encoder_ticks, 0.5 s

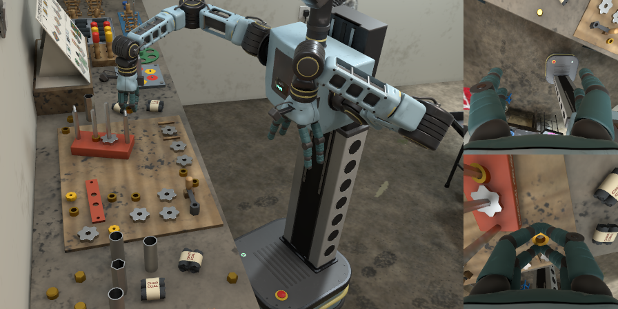R joints 110 75 -117 96 -86 81 -32, 460 -420 118, 1 0 -100, -62 -78 -1, 0, tips 19 -3 130, 19 4 130, -19 2 129, -19 -4 130. L joints 138 66 -104 109 -61 112 -44, 377 294 364, 0 0 -100, 0 -100 0, 112, tips 19 66 131, 19 -66 131, -19 -66 131, -19 66 131. Torso joints 641. Base. Camera 1104 984 1051, -50 -64 -59, -81 58 6
3303,2903,714,3144,1071,2975,1685,0,19,-3,130,19,4,130,-19,2,129,-19,-4,130,3621,2801,869,3287,1353,3327,1550,112,19,66,131,19,-66,131,-19,-66,131,-19,66,131,641,0,0,2048

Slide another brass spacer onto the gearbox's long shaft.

3329,2684,797,2906,1162,3091,1662,0,19,7,124,19,-13,121,-19,-13,121,-19,12,121,3621,2802,869,3288,1354,3328,1550,112,19,66,131,19,-66,131,-19,-66,131,-19,66,131,641,0,0,2048
